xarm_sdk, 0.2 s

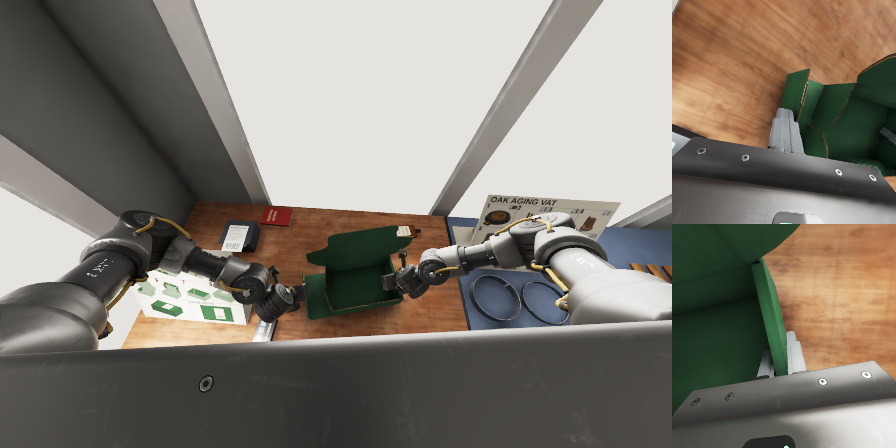R 398 -224 21, 36 3 -93, 13 -99 2, 10. L 353 106 75, 40 -18 -90, 13 -96 25, 0. Base. Camera 119 -4 848, 54 -3 -84, -5 -100 0
right.set_servo_cartesian([397.9, -223.8, 21.3, 178.5, -21.1, 8.2])
right.set_gripper_position(73)
left.set_servo_cartesian([352.9, 106.3, 74.7, 164.3, -21.1, 13.7])
left.set_gripper_position(0)
base.move(0.0, 0.0, 0.0)

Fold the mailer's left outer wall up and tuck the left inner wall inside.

right.set_servo_cartesian([398.7, -222.7, 19.6, 176.8, -22.1, 8.8])
right.set_gripper_position(57)
left.set_servo_cartesian([354.1, 105.9, 74.5, 164.1, -21.1, 13.7])
